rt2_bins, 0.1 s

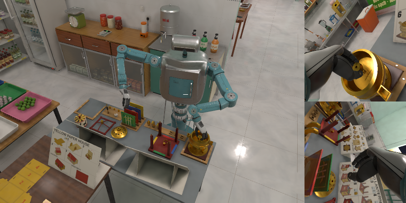R 432 -394 247, 38 -13 -92, 68 71 18, 28, tips 15 25 124, 20 68 125, 4 68 125. L 508 227 154, 0 1 -100, -51 -86 -1, 25, tips 15 -26 124, 21 -66 126, 4 -65 125. Base. Camera 1635 196 1404, -73 -22 -64, -28 96 -1

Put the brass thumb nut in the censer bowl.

0 128 128 128 128 128 128 181 128 128 128 128 128 128 128 128 128 128 128 127 128 127 128 227 128 128 128 128 128 128 128 128 128 128 128 128
